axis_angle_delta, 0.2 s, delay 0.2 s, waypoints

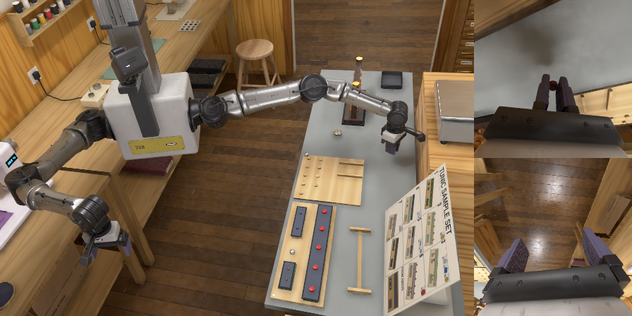R 575 -71 236, 0 0 -100, 0 -100 0, 94. L 67 910 68, 0 0 -100, 70 -72 0, 15. Base. Camera 1348 426 1243, -74 -8 -66, 1 99 -12

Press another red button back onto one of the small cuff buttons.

right position: 0.0 -0.1 0.0
left position: 5.9 -5.6 0.3; rotation: -0.85 0.25 0.47 0.6; gripper: 0.9
base: 0.0 0.0 0.0
